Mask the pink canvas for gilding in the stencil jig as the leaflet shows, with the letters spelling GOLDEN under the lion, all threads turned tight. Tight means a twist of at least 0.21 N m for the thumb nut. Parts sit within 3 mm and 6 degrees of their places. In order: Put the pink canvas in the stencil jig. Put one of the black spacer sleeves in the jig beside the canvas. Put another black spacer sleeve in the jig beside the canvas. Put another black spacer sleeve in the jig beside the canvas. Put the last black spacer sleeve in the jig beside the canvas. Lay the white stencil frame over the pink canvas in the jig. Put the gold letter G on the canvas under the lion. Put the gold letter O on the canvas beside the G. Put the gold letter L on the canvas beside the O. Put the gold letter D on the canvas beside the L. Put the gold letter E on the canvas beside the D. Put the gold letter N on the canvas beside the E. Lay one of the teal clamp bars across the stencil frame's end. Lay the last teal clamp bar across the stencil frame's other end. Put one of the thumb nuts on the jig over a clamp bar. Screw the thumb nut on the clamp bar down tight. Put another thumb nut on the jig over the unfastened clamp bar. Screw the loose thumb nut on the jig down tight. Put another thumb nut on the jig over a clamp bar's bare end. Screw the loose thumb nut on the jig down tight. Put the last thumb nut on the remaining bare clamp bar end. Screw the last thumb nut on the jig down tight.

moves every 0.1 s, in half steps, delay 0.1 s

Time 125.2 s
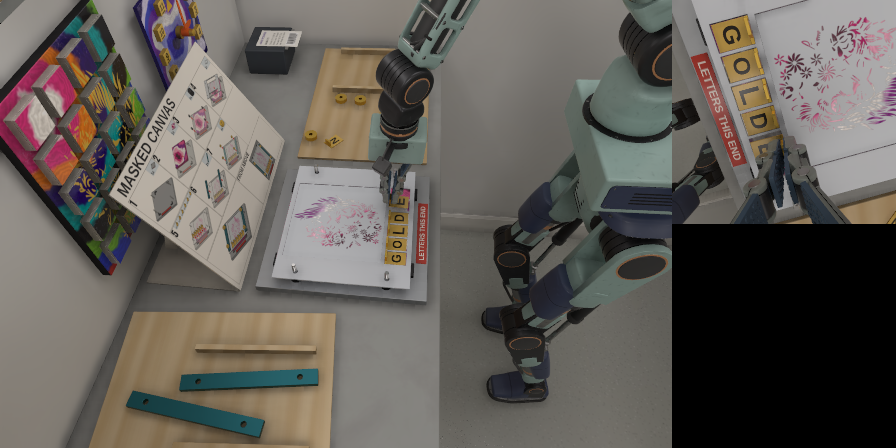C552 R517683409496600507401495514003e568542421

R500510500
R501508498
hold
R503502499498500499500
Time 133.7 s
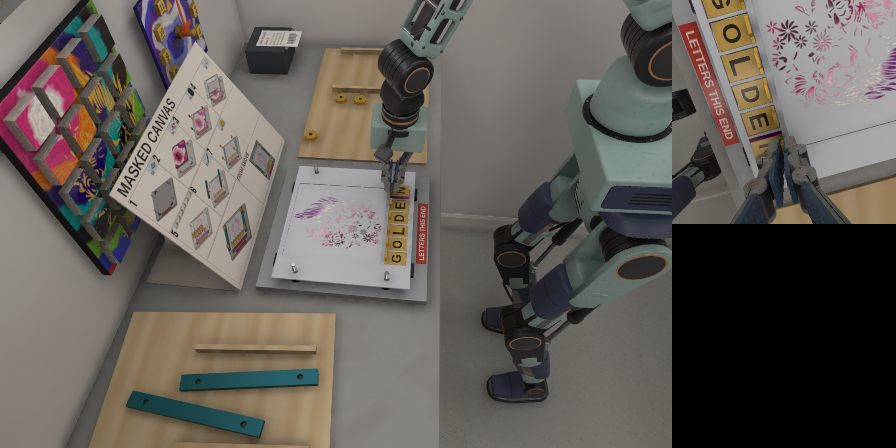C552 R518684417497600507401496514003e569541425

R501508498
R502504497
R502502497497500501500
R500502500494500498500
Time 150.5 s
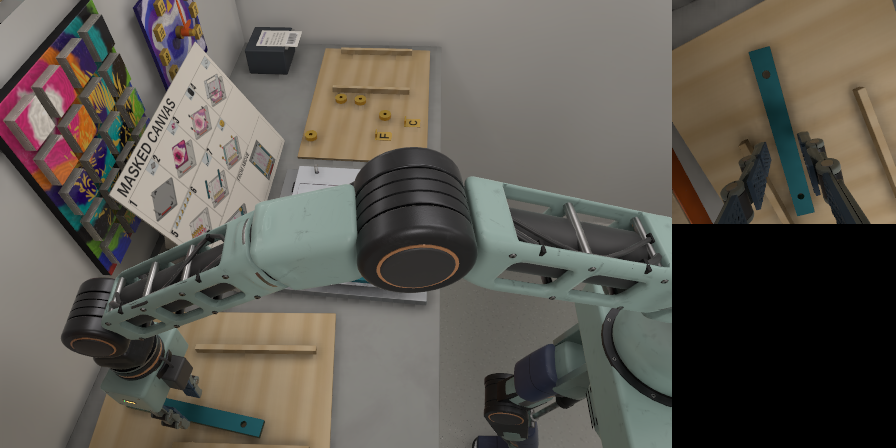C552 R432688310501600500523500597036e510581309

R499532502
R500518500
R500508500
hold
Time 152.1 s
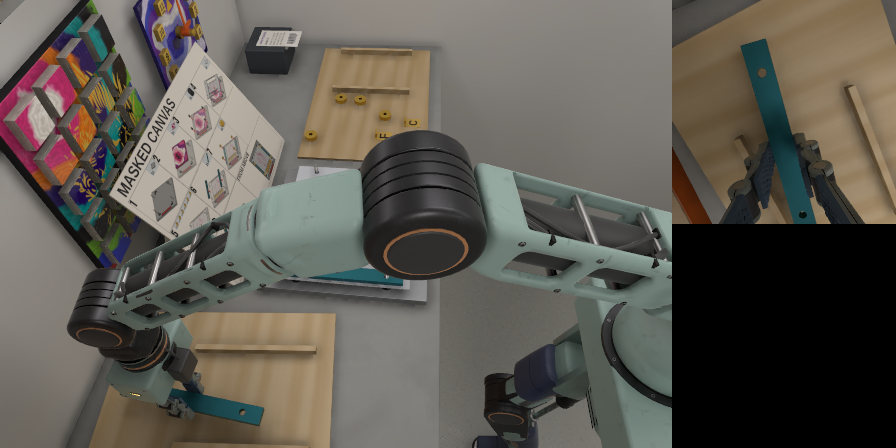C552 R436680314500600500522500598025e515571311

R572478569500496500500
R580496575501494498500
R580498575
R582498576499496497500
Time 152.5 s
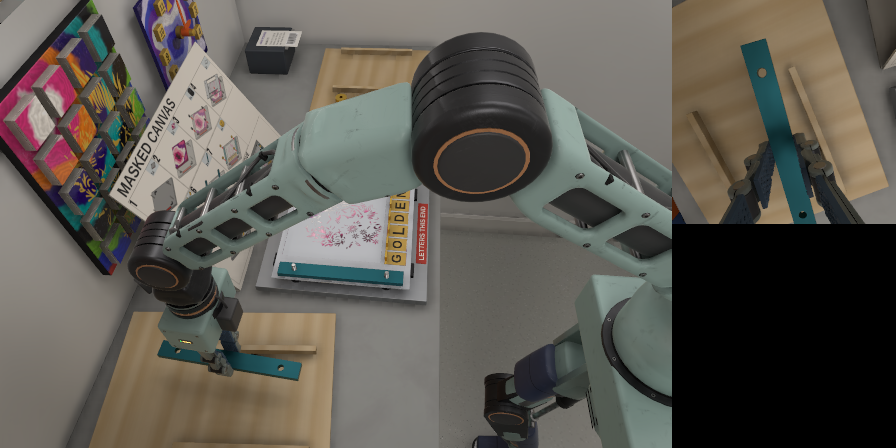C552 R452678329499600500519500598025e524557319

R578498578498496499500
R574500581500496500500
R572500584501496498500
R567498588
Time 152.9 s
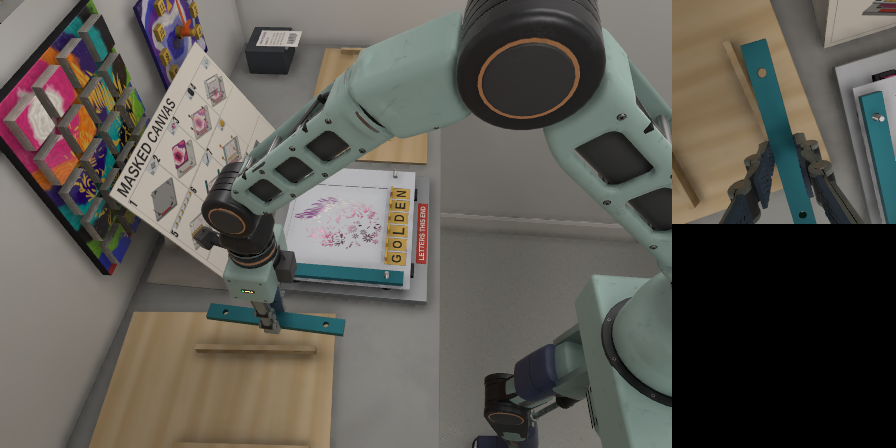C552 R469678347499600499516501599025e533550328

R560498592501498498500
R553498595
R547498601501498498500
R539498603
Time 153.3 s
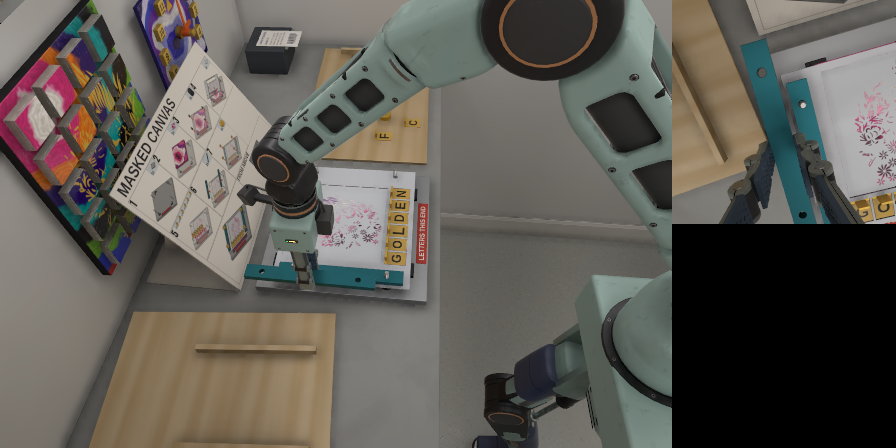C552 R481677368500600500514500599025e539548338

R534500602
R533500604
R531500608
R529498606
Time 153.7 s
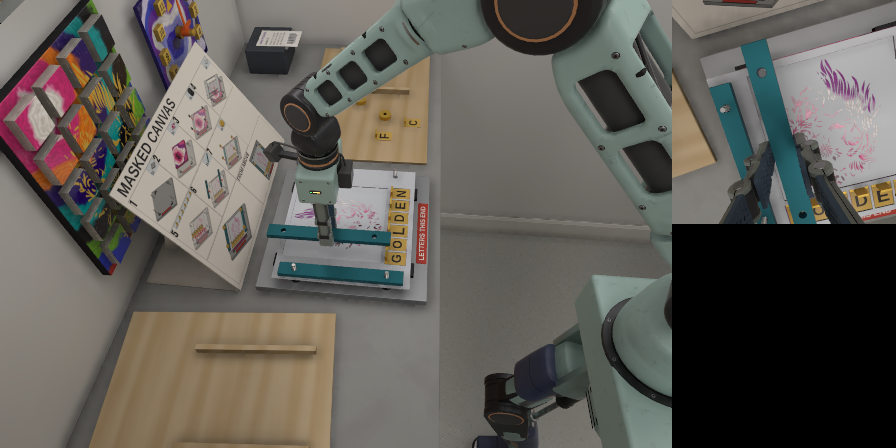C552 R488677390500600499514501599025e542551349

R529500606
R529498606
R528500605
R529498606
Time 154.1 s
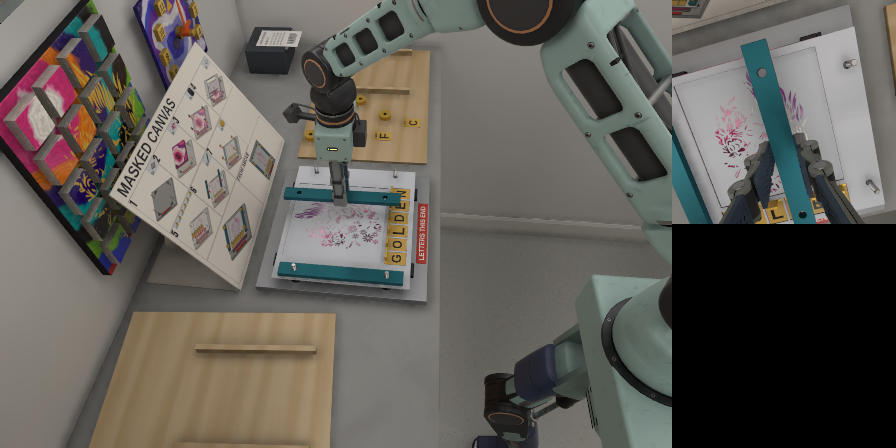C552 R495677414500600499514501599025e544558361

R528500601
R522504581
R516508553
R507504526
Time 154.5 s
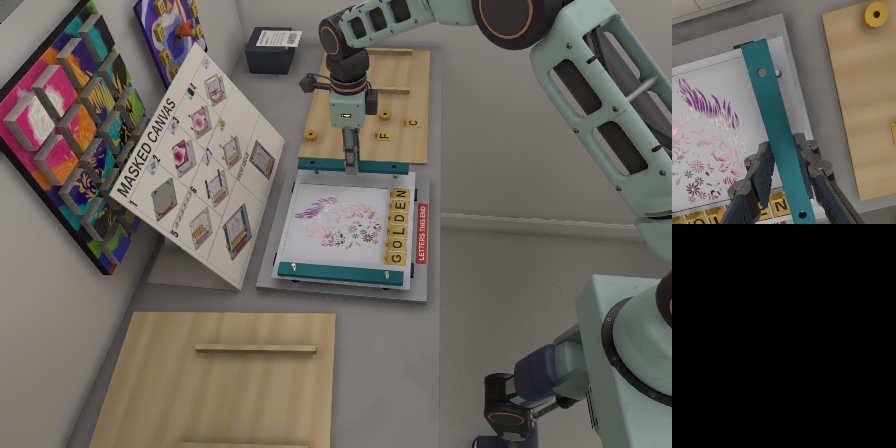C552 R500678431500600499514501599025e546565370

R502500508
hold
hold
hold
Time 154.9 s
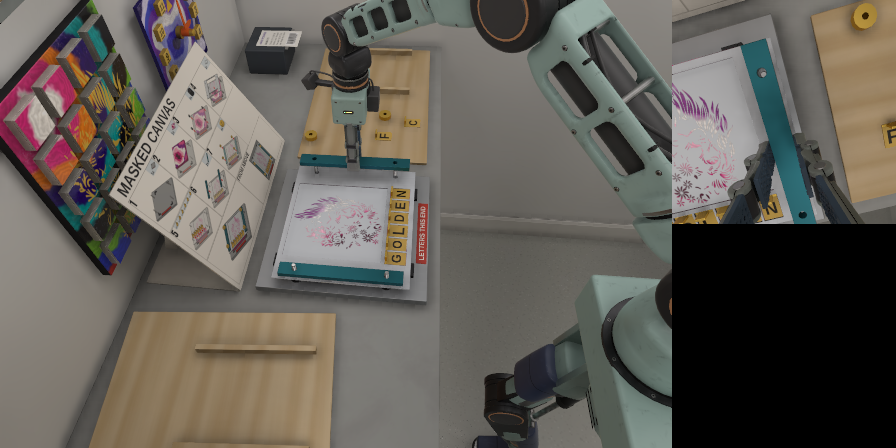C552 R500679432500600500514500599025e546566370

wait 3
R500502500
R500506500
R501508498
R501510498
R501510498
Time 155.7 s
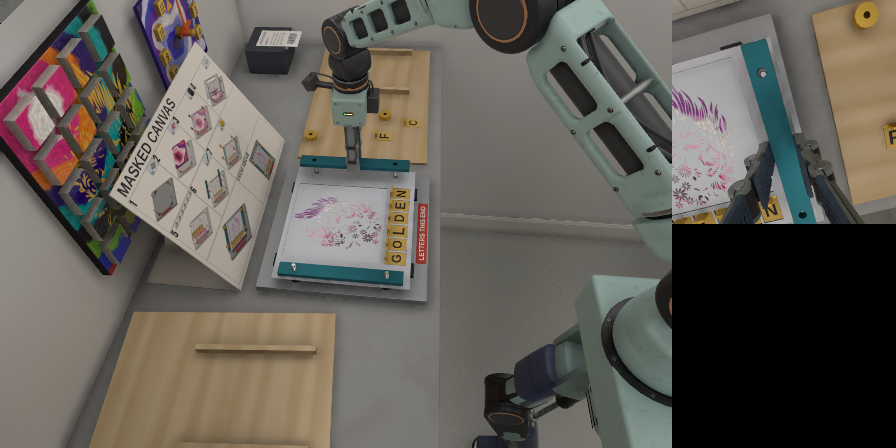C552 R500680432500600500514500599025e546566371

R500510500
R500510500
R500510500
R500508500
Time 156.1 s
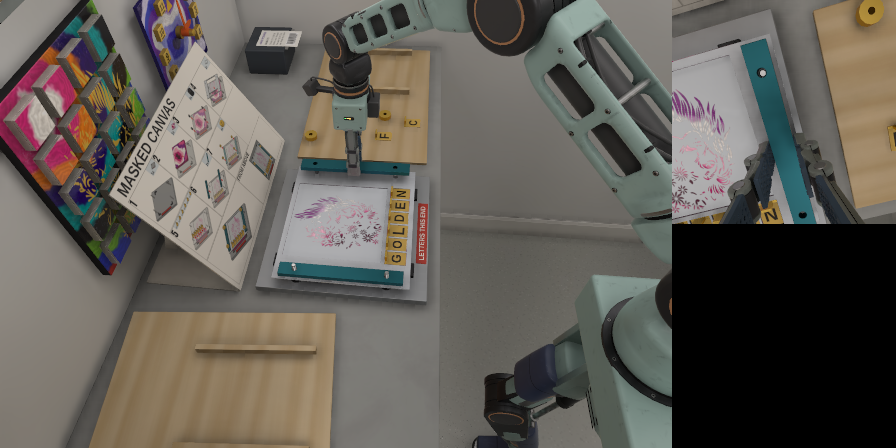C552 R500682432500600500514500599025e546568371

R500508500
R500508500
R500510500
R500510500
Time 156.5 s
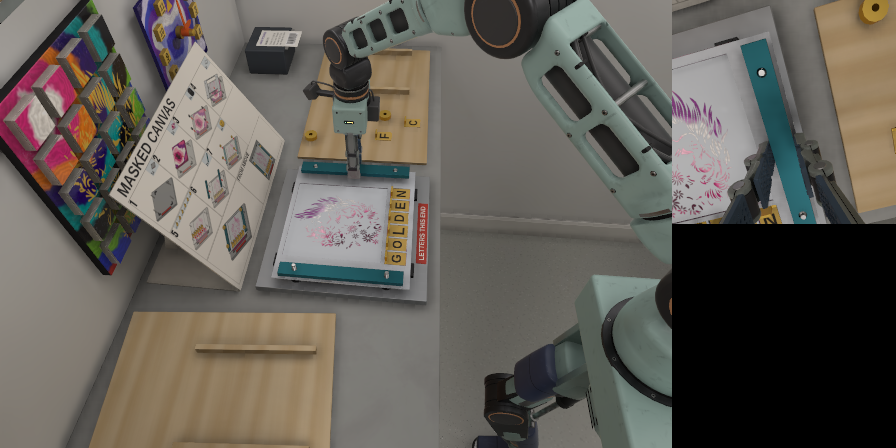C552 R500685432500600500514500599025e545569372

R500510500
R500506500
hold
hold
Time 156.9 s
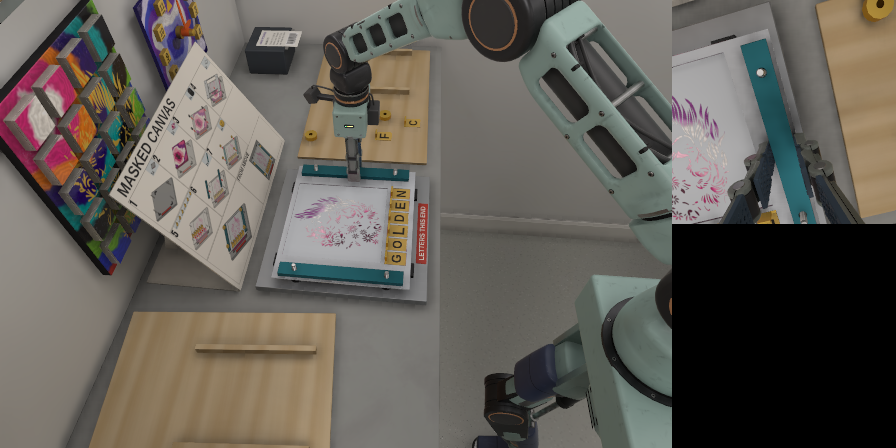C552 R500686432500600500514500599025e545570372

R500500500
hold
hold
R500500500500500500510
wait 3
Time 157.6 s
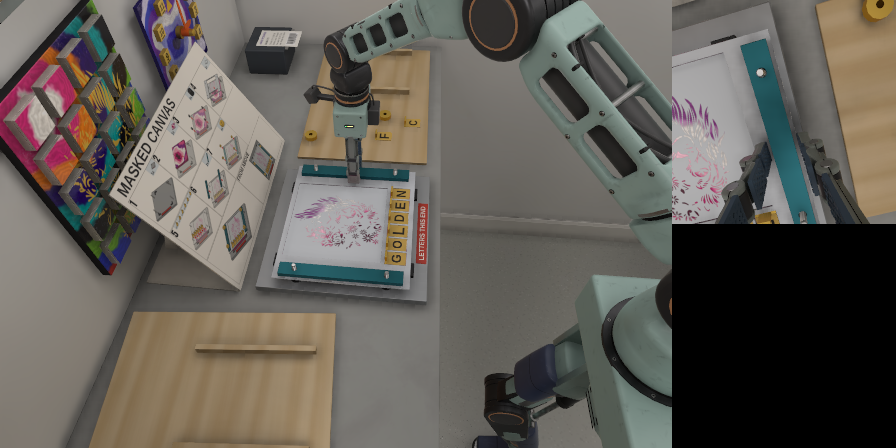C552 R500686432500600500514500599036e545570372

R500486500
R500460500
R489450488500492500503
R465464466500476500500
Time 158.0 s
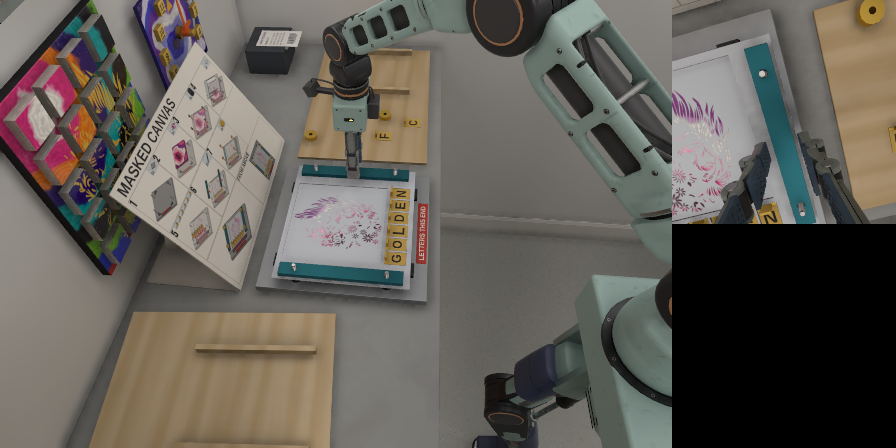C552 R500680431500600500512500599036e546566370

R446484451500466500500
R439492447500462500500
R441496448498462499500
R441496448500462500500
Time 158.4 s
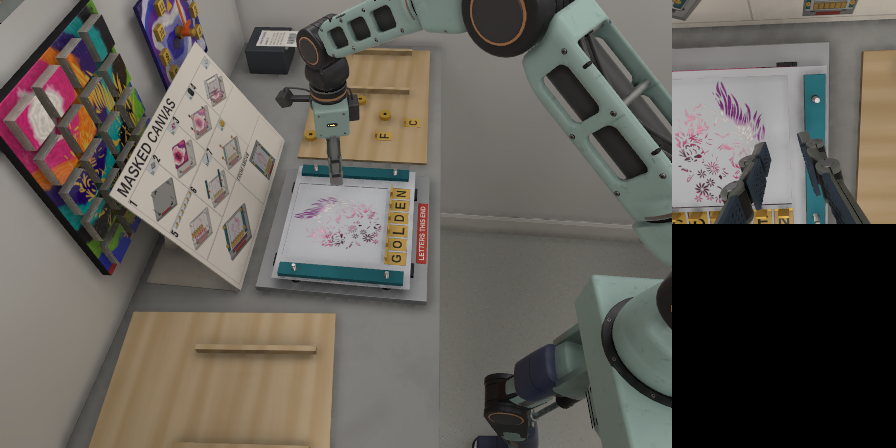C552 R487677420500600500485500599038e542565366

R437498446500462500500
R439496447500462500500
R441496448499464502500
R443496447499464502500
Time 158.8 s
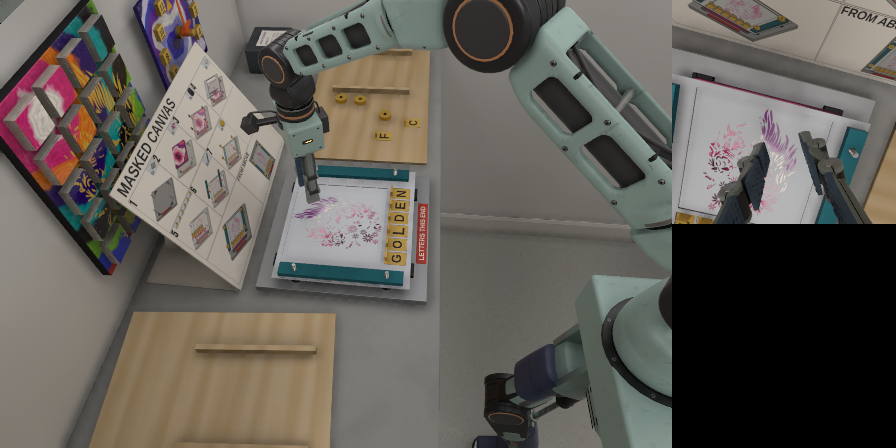C552 R474676409500600500458500591039e537566362

R447496452500466500500
R457500463500474500500
R472500477499484502500
R491500492
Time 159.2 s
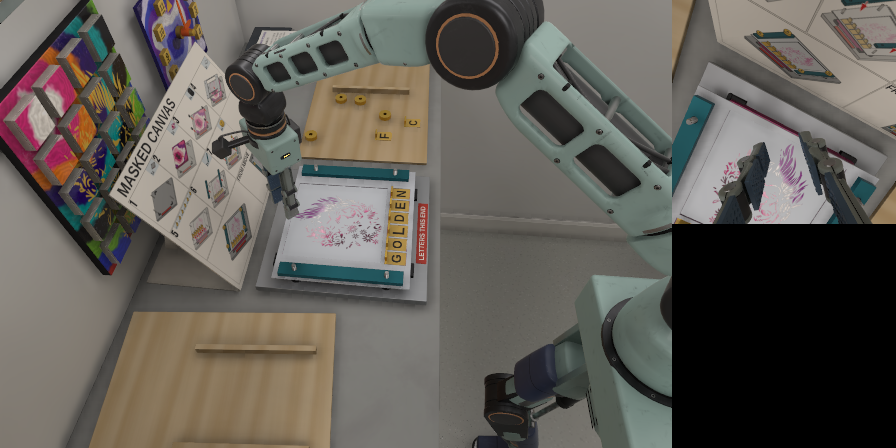C552 R465676401500600499441500580039e533569359

R500500500500498500500
hold
hold
R500500500
B500497500
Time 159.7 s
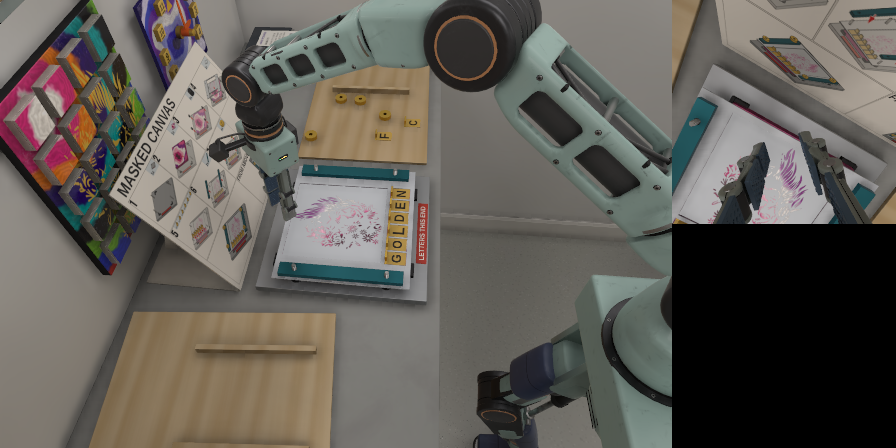C552 R465676401500600500440500580039e533569359

B499494500
B498491500
B498488500
B498485500
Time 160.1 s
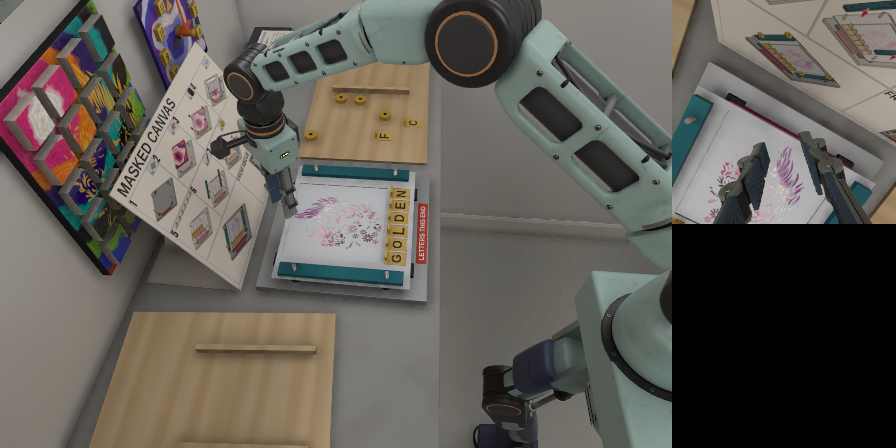C552 R465676403500600500440500580039e534569363

B498482500
B497479500
B497476500
B496474499
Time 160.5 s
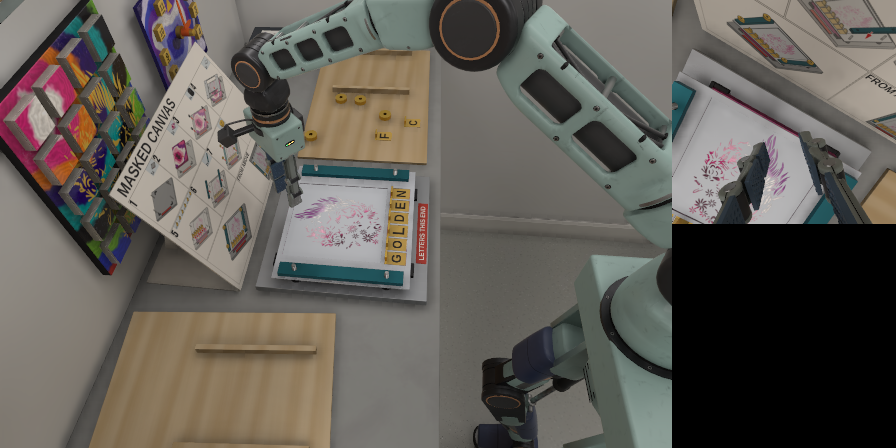C552 R468676411500600500440500580039e536569371

B496472499
B496470500
B496468500
B495466500
